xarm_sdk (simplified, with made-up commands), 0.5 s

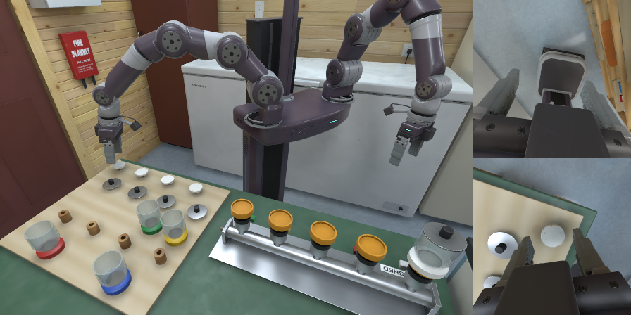R -176 -667 69, -7 -15 -99, -90 44 0, 60. L 391 133 95, 0 0 -100, 0 -100 0, 94. Base. Camera 695 -672 537, -72 42 -54, 51 86 -2
right.set_servo_cartesian([-176.1, -666.8, 69.4, -179.9, -9.7, -116.1])
right.set_gripper_position(545)
left.set_servo_cartesian([390.6, 133.4, 95.2, -179.9, 0.0, 0.0])
left.set_gripper_position(850)
base.move(0.0, 0.0, 0.0)

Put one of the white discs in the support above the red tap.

right.set_servo_cartesian([-176.7, -668.6, 57.7, -180.0, -9.9, -116.1])
left.set_servo_cartesian([390.6, 133.1, 95.2, -179.9, 0.1, 0.0])
base.move(0.1, 0.1, 0.0)
